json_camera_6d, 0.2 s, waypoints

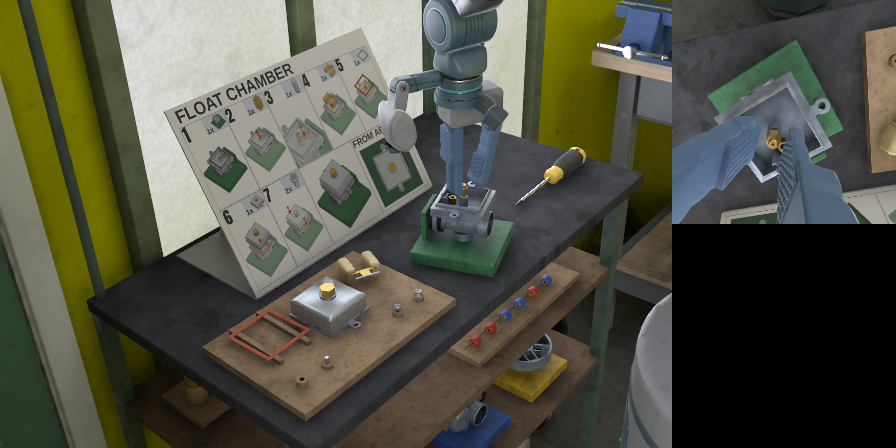R 183 -61 1273, 7 85 52, -94 23 -25, 21. Base. Camera 745, -7 -85 -52
{"arm": {"position": [0.183, -0.061, 1.273], "rotation": [0.332, 0.471, -0.817, -0.941, 0.227, -0.252], "gripper": 0.021}, "base": [0.000, 0.000, 0.000]}

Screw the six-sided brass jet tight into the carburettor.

{"arm": {"position": [0.185, -0.058, 1.270], "rotation": [0.752, 0.297, -0.588, -0.655, 0.431, -0.621], "gripper": 0.021}, "base": [0.000, 0.000, 0.000]}
